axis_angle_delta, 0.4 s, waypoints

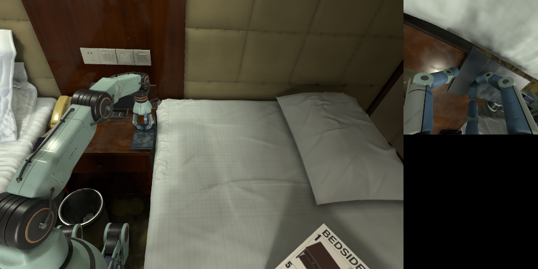R 620 -204 576, -16 -2 -99, -99 2 16, 30, tips 0 -34 146, 11 13 143, -12 13 143. Base. Camera -297 -386 1444, 70 -9 -71, -6 -100 7

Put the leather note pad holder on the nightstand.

position: 1.1 -0.2 -3.6; rotation: 0.33 -0.83 -0.45 0.3; gripper: 1.4; thumb: 0.0 1.7 -0.6; index: -0.9 -1.2 -0.7; middle: 0.8 -1.1 -0.7
base: 0.0 0.0 0.0
